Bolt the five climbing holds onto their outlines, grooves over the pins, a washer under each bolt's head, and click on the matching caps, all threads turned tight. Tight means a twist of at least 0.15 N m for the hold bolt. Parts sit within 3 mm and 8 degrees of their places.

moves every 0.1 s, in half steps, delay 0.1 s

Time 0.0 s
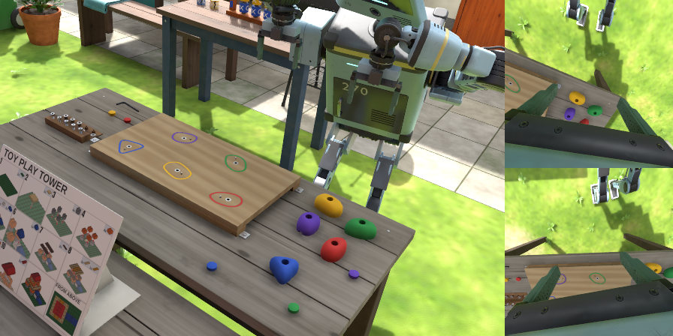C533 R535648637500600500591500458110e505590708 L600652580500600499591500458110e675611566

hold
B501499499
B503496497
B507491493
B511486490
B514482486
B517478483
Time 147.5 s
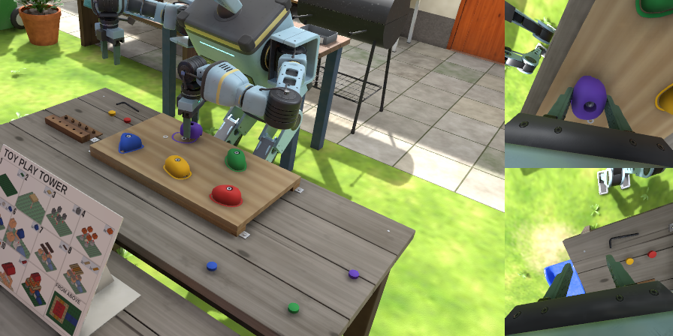C533 R388684700500600500575500434062e376648774 L470703614500600499472499404056e538657578

L502510499
L500512500
L500512500
L500512500
L500512500
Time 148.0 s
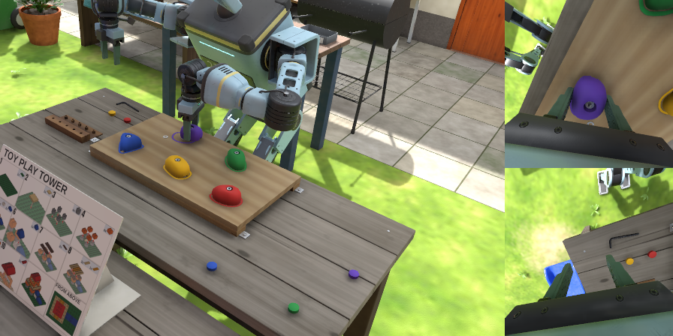C533 R388684700500600500575500434062e376648774 L470706613500600499472499404056e538658578

L500512500
L500510500
L500506500
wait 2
L500500500
L500500500500500500517
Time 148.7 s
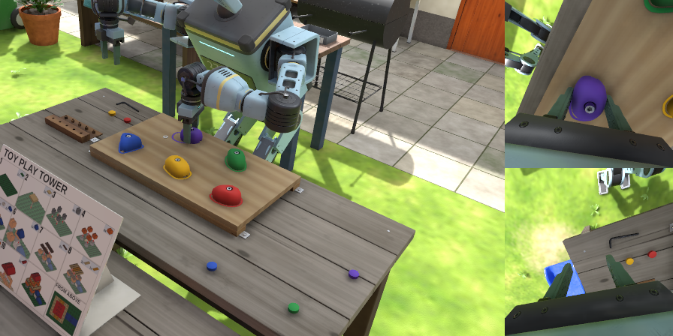C533 R388684700500600500575500434062e376648774 L470708613500600499472499404056e538659578

hold
hold
hold
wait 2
L500496500
L500480500
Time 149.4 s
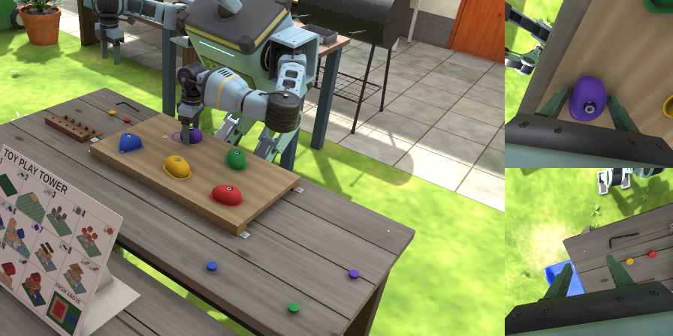C533 R388684700500600500575500434062e376648774 L470708613500600499472500404073e538659578

L500464500
L500460500
L499464498
L499480498
hold
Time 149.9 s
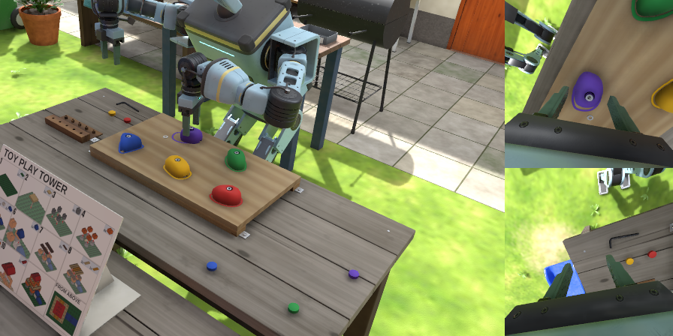C533 R388684700500600500575500434062e376648774 L470700613500600499472499404073e538656578

hold
L500498500500500500460
L500498500500500500460
L500500500500500500460
L500502500500500500460
L500500500500500500468
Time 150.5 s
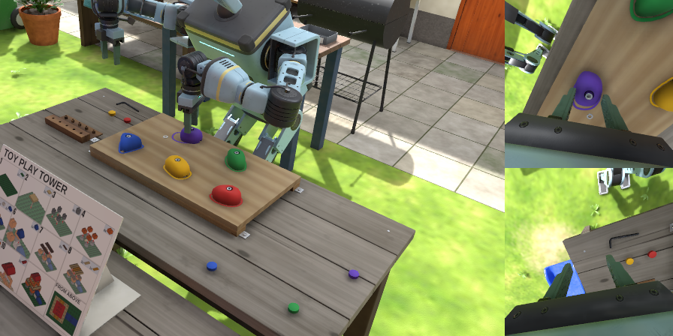C533 R388684700500600500575500434062e376648774 L470699613500600499472500404040e537655578

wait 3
L500500500500500500497
hold
L500498500
L500486500
L500472500
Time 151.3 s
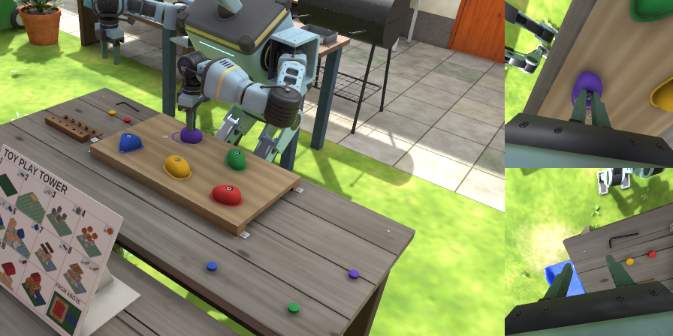C533 R388684700500600500575500434062e376648774 L470699613500600499472500404011e537655578

L500464500
L500464500e500474500
L500464500
L500468500
L500480500
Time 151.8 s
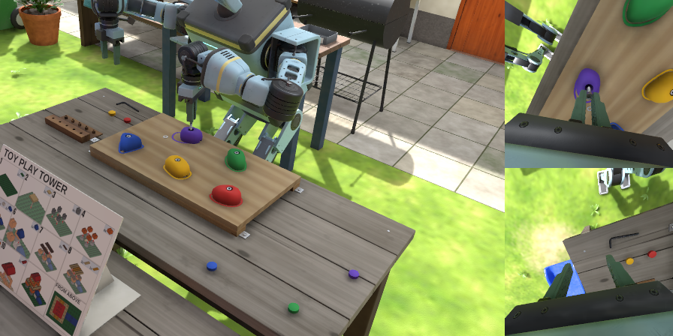C533 R388684700500600500575500434062e376647774 L470690613500600499472500404011e537649578

hold
hold
hold
hold
R539504461500514500519 L543496466
R575510423500530500500 L586492434
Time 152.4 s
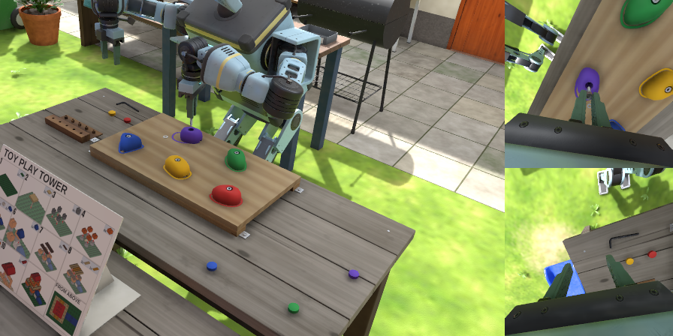C533 R390684697500600500573500431070e375647770 L473687611500600499472499404011e541649577

R595510403500534500500 L607492416
R594510405500536500500 L605492418
R591512409500536500500e495484360 L602488421498500501500
R591512409500536500500e508480360 L601488424e620494533
R592510406498536501500e520486363 L596490426
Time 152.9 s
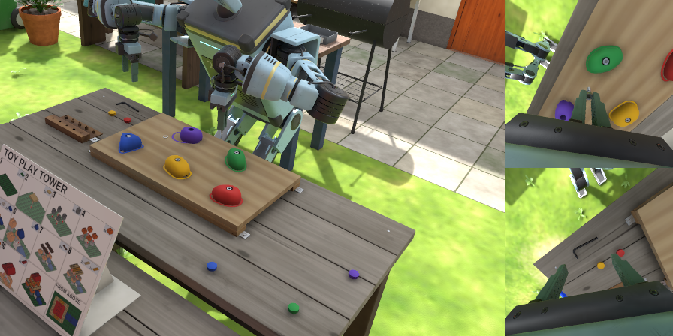C533 R415687672500600501547501412081e371644734 L501685589500600499472499404011e575650581

R592512406498536501500e532486367 L585492432
R590512407499536498500 L569494445
R590512407499536498500 L554494457
R590512407497536499500 L536498471
R591512409498536501500 L521498483
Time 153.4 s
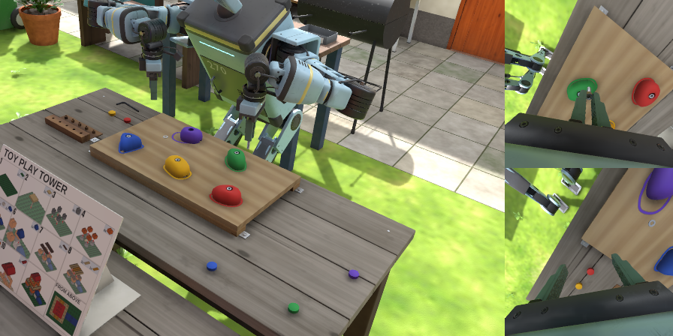C533 R437690649501600501519501402081e380641706 L517683576500600499472499404011e590650588

R590512407498534501500e577494401 L510498494
R590512407497534499500e585496409
R586510413497534499500e585498422 L500500500
R578510420497532499500
R566508432498526501500
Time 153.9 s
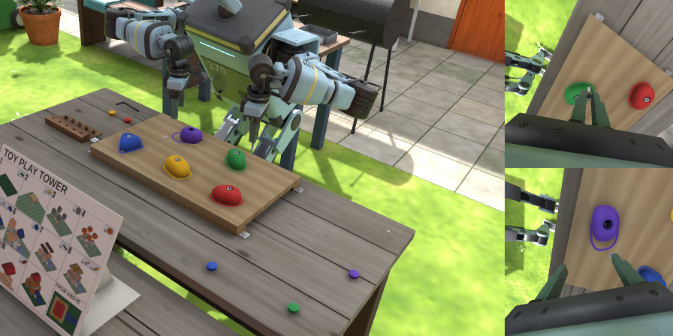C533 R461693626501600500487500401081e401641679 L519683575500600499472499404011e592650589

R550508446498520501500
R533504464497514499500
R517502478499508498500
R506500489
hold
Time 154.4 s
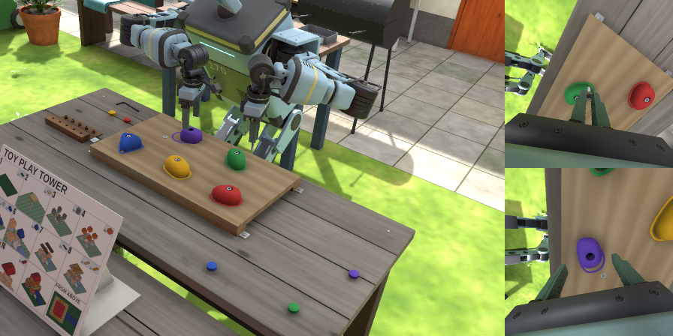C533 R471694615501600500473500404081e417642669 L519683575500600499472499404011e592650589

R500500500
hold
R500504500
R500522500
R500542500
R500550500
